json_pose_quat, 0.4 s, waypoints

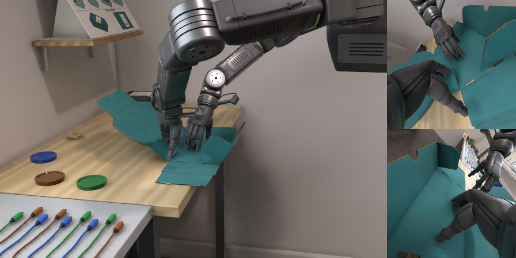R 500 -80 793, 6 2 -100, 6 100 2, 78, tips 11 -6 104, 17 87 105, 3 81 105, -10 90 102, -23 87 86. L 529 73 826, 13 2 -99, -28 96 -2, 81, tips 12 11 103, 18 -88 105, 4 -89 106, -11 -92 102, -23 -87 86. Base. Camera 20 1153 1221, 37 -89 -28, -93 -38 -3
{"right": {"position": [0.500, -0.080, 0.793], "rotation": [0.030, 0.032, 0.999, 0.009], "gripper": 0.078, "thumb": [0.011, -0.006, 0.104], "index": [0.017, 0.087, 0.105], "middle": [0.003, 0.081, 0.105], "ring": [-0.010, 0.090, 0.102], "little": [-0.023, 0.087, 0.086]}, "left": {"position": [0.529, 0.073, 0.826], "rotation": [0.068, -0.143, 0.987, 0.000], "gripper": 0.081, "thumb": [0.012, 0.011, 0.103], "index": [0.018, -0.088, 0.105], "middle": [0.004, -0.089, 0.106], "ring": [-0.011, -0.092, 0.102], "little": [-0.023, -0.087, 0.086]}, "base": [0.000, 0.000, 0.000]}

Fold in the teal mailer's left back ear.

{"right": {"position": [0.500, -0.081, 0.800], "rotation": [0.026, 0.031, 0.999, 0.003], "gripper": 0.080, "thumb": [0.013, -0.009, 0.104], "index": [0.017, 0.088, 0.105], "middle": [0.003, 0.089, 0.106]}, "left": {"position": [0.486, 0.104, 0.841], "rotation": [-0.002, -0.215, 0.977, 0.001], "index": [0.018, -0.090, 0.104], "ring": [-0.011, -0.091, 0.102], "little": [-0.024, -0.088, 0.086]}}
